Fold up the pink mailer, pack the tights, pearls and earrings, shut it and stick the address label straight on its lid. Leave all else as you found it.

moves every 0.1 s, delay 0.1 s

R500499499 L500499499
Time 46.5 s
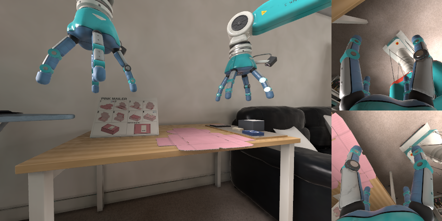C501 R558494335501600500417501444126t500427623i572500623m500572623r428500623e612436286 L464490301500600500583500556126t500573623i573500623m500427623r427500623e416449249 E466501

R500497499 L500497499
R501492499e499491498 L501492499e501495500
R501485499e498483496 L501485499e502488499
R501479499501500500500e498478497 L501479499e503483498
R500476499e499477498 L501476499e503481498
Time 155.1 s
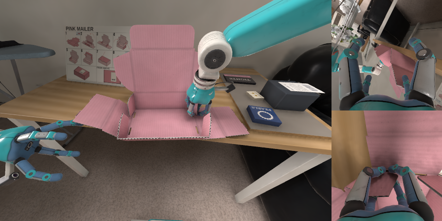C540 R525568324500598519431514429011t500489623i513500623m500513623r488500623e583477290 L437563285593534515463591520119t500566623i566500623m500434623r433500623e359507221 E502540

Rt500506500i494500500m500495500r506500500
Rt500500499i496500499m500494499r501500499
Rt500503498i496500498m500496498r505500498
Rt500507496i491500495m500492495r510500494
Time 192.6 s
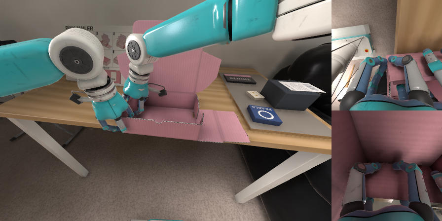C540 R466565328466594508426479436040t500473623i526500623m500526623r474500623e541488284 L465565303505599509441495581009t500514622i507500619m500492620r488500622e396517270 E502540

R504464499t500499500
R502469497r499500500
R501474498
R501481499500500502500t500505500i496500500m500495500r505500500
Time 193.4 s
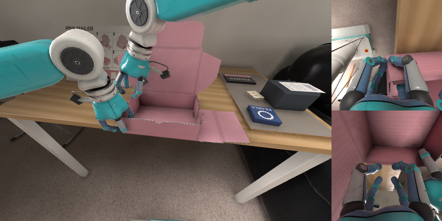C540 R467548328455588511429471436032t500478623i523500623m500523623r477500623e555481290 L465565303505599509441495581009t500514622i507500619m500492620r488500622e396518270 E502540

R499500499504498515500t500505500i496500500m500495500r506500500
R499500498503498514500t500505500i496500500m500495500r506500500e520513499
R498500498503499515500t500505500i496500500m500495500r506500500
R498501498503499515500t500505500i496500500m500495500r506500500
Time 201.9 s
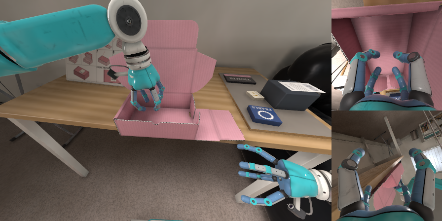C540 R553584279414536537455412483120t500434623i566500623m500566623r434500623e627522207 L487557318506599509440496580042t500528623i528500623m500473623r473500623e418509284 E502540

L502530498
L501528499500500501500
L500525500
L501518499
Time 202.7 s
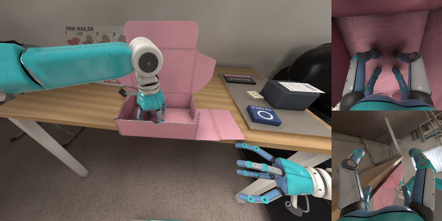C540 R554584279415537537455412483120t500434623i566500623m500566623r434500623e627522208 L488570319501599511441492580041t500528623i527500622m500474622r473500623e421513283 E502540

hold
R500499500 Li502500502m500497502
R501499499
hold
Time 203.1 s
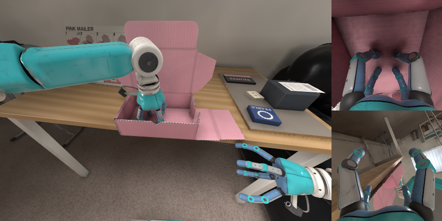C540 R554584279415537537455412483120t500434623i566500623m500566623r434500623e627522208 L488569319501599511441492580041t500528623i527500622m500474622r473500623e422513283 E502540

Li502500503m500496503
hold
R500499500 Li503500503
L499507499501500500500m500495502
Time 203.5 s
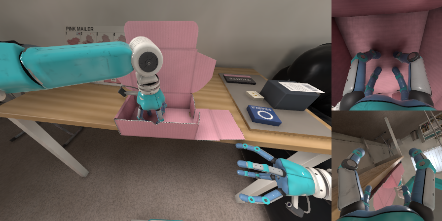C540 R554583279415537537455412483120t500434623i566500623m500566623r434500623e627522208 L488569319501599511441492580041t500528623i527500623m500474623r473500623e422513283 E502540

L499508499501502500500
L499509499501503500500
L498509499500504500500m500494502
L498509499500504500500i504500502
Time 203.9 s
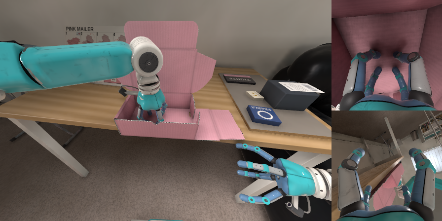C540 R554583279415537537455412483120t500434623i566500623m500566623r434500623e627522208 L488569319501599511444492582040t500528623i527500623m500474623r473500623e421513283 E502540

L498509499500504500500m500493502
L497509499501504499500m500492502
hold
Lm500491503
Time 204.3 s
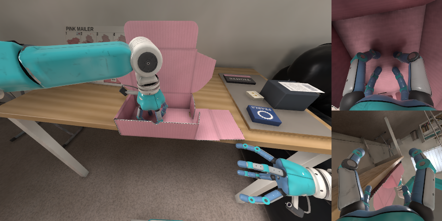C540 R554583279415537537455412483120t500434623i566500623m500566623r434500623e627522208 L488569318503599511448492585040t500528623i527500623m500474623r473500623e421512283 E502540

hold
Li505500503m500490503
L497508499
L496508496
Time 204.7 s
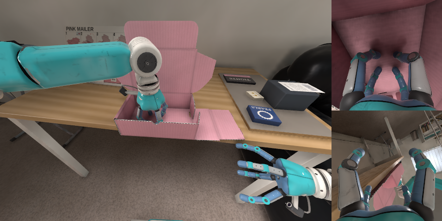C540 R554583279415537537455412483120t500434623i566500623m500566623r434500623e627522207 L488569318503599511448492585040t500528623i527500623m500474623r473500623e421512283 E502540

L495508492i506500503m500489503
L495508489
L495508487m500488503
L496508490i510500503
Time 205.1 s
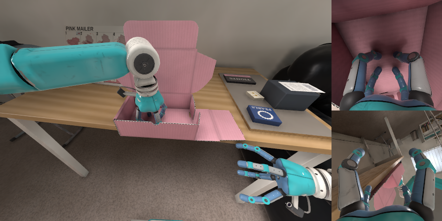C540 R554583279415537537455412483120t500434623i566500623m500566623r434500623e627522207 L487569316503599512448491585040t500528623i524500623m500474623r473500623e418513282 E502540

L497508494499500501500i511500503
Li512500503m500487503
hold
R499498501 Li513500503m500486503
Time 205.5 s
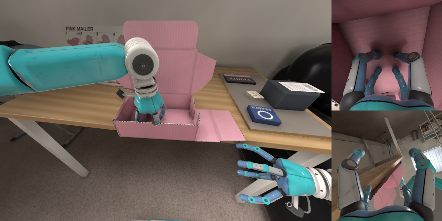C540 R554583279415537537455412483120t500434623i566500623m500566623r434500623e627522207 L487569315503599511448492585041t500528623i524500623m500474622r473500623e418513282 E502540

R495497504500496500500 Li514500503
R492495507500493500500
R494489506500495500500e505494516 Li515500503m500485503
R498484502 Li516500504
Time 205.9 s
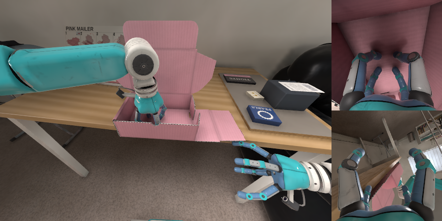C540 R551581281412536531456412480120t500434623i566500623m500566623r435500623e628521212 L487569315503599511448492585041t500528623i524500622m500474622r473500623e418513282 E502540

R503481503498499500500 Lm500484504
R506479505496497501500r497500500 Li517500504
R502468504495495502500r496500499 Li518500503
R494457501495494503500e515475515 Lm500483504
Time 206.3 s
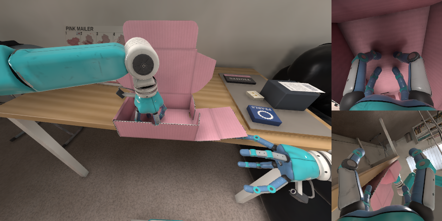C540 R552571282411536526459411482120t500434623i566500623m500566623r433500623e633514216 L487569315503599511448492585041t500528623i525500622m500474622r473500623e418513282 E502540

R486454502497492504500e512478518 Li519500503
R481459504501491505500e505487519
R477466506506489505500e497498520 Lm500483504
R477476510511487503500 Lm500482504
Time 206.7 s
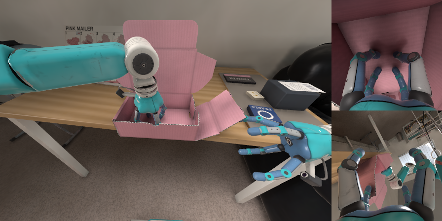C540 R545554284406531514467409476120t500434623i566500623m500566623r433500623e636508224 L487569315503599511448492585041t500528623i528500623m500473623r473500623e418513282 E502540

R480487521518485502500
R482495532524484502500 Li516500504
R482500541525487501500
R481502545522492501500e470517536 Li515500504m500482504
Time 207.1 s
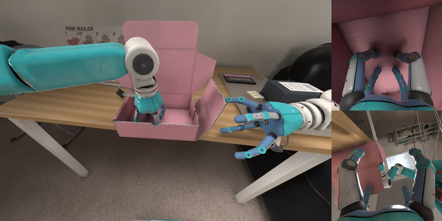C540 R537551296403526503477421443120t500434623i566500623m500566623r433500623e626516237 L487569315503599511448492585042t500528623i529500623m500473623r473500623e418513282 E502540

R479501544516498502500e471513533
R478499538510501502500
R486499522505502500500 Li514500503
R495499507
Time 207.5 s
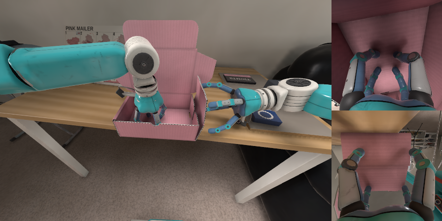C540 R529551311403523506480431430120t500434623i566500623m500566623r432500623e616520248 L487569315503599511448492585043t500528623i529500623m500472623r473500623e419513282 E502540

Lm500483503
Rr501500501
hold
Li513500503
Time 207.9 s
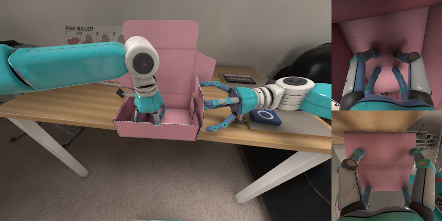C540 R529551311403524506479431430120t500434623i566500623m500566623r432500623e616520248 L487569315503599511448492585043t500528623i529500623m500472623r473500623e418513282 E502540

R498498502t500503500i496500501m500496501r505500501
R496496506499500497500t500512502i482500503m500483503r518500503
R492496507499500493500t500520502i470500502m500470502r531500502
R487496505500500489500t500530500i456500496m500456496r544500497 Li512500503
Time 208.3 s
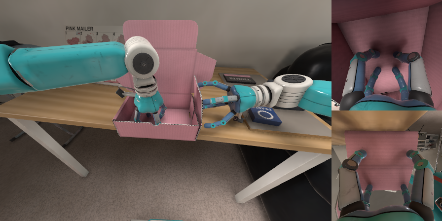C540 R527551313404528506476432431094t500445625i551500626m500552626r447500626e616518251 L487569315503599511448492585043t500528623i529500623m500472623r473500623e418513282 E502540

R486497501500500486500t500522498i469500495m500469495r532500495 Lm500483502
R488498499502500483500t500489498i519500498m500518498r483500497
R489500498503501481500t500481498i530500500r468500498e505466524
R489502498503501480500t500484499i535500500m500530500r463500498 Li511500503
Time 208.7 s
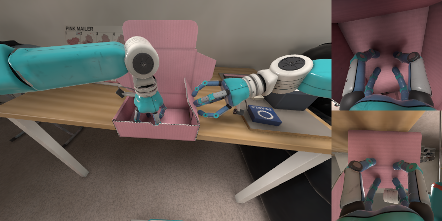C540 R522551314413549507460441430079t500450624i543500624m500542624r455500624e618507259 L487569315502599511448492585045t500528623i529500623m500470623r473500623e418513282 E502540

R491503499503501480500t500500499i510500498m500514498r490500498
R494505499503501481500t500501500i501500499m500508498r502500500 Lm500486503
R495506499504502480500t500504500i495500500m500498500r508500501 Lm500487503
R495507499504503480500t500503500i498500501r504500501
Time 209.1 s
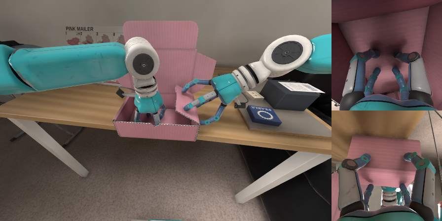C540 R519553313431571511445458428095t500448623i554500623m500556622r445500622e616494270 L487569315502599511448492585045t500528623i529500623m500470623r473500623e418513282 E502540

R496508500504503481500t500511500i487500501m500484501r514500501 Li510500503m500488503
R497510500504503481500t500521497i471500496m500468497r529500497
R498510501503503481500t500521496i469500494m500465495r531500495 Lm500489503
R498510501502503482500t500525492i464500487m500460487r536500488
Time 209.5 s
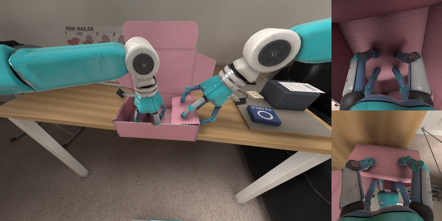C540 R518558313453587517433478429056t500466621i534500622m500535622r469500621e608490277 L487569315503599511448492585045t500528623i529500623m500470623r473500623e418513282 E502540

R498509502502503483500t500516494i475500490m500473489r521500491 Lm500490503
R497508502502503485500t500502500i491500498m500492498r500500501 Li509500503
R495505502502502490500t500486505i511500504m500517506r480500507 Lm500491503
R496504501501501496500t500481506i518500505m500524507r473500508
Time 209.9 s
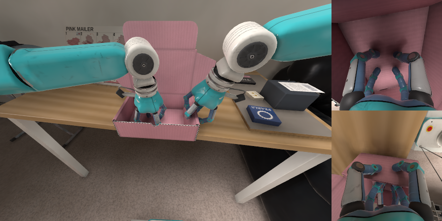C540 R519561313474594521428496431036t500472620i526500620m500522619r479500619e600488282 L487569315503599511448492585045t500528623i529500624m500470623r473500623e418513282 E502540

Rt500483504i519500504m500524505 Lm500492503
R500501500t500490501i513500501m500518501r489500501
Rt500498500i504500500m500512500 Li508500502
Ri499500500 Lm500493503
